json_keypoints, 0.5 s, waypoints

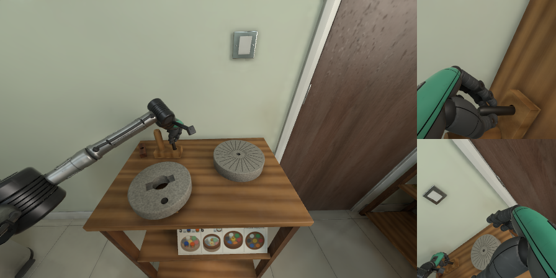R 393 -317 460, 29 89 -35, 89 -38 -23, 96, tips 15 -12 123, 21 106 124, 4 106 125, -13 107 122, -28 104 102. L 659 234 84, 9 36 -93, -98 22 -1, 8, tips 14 -32 125, 24 -55 126, 6 -56 125, -10 -40 64, -21 -39 57. Base. Camera 176 11 437, 81 11 -57, 12 -99 -2
{"right": {"points": [358.4, -423.7, 502.3, 341.5, -294.7, 473.5, 445.1, -339.3, 446.4], "thumb": [14.9, -12.0, 123.1], "index": [21.1, 105.6, 124.2], "middle": [3.9, 106.3, 125.3], "ring": [-12.5, 106.7, 121.6], "little": [-28.1, 104.4, 102.2]}, "left": {"points": [648.0, 191.0, 195.6, 645.5, 237.6, 84.1, 673.0, 231.4, 84.5], "thumb": [14.4, -32.0, 124.5], "index": [24.0, -54.6, 125.8], "middle": [6.3, -55.9, 125.3], "ring": [-9.7, -39.8, 63.6], "little": [-21.0, -39.5, 57.1]}, "base": [0.0, 0.0, 0.000]}

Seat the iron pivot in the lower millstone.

{"right": {"points": [358.1, -423.4, 502.4, 341.2, -294.4, 473.4, 444.8, -339.0, 446.4]}, "left": {"points": [647.8, 191.2, 202.7, 649.3, 236.9, 91.3, 668.8, 232.5, 91.6], "thumb": [15.9, -46.8, 120.0], "index": [22.1, -46.0, 122.9], "middle": [5.5, -49.0, 122.3], "ring": [-9.6, -39.8, 58.9], "little": [-20.8, -39.9, 53.9]}, "base": [0.1, 0.0, 0.000]}
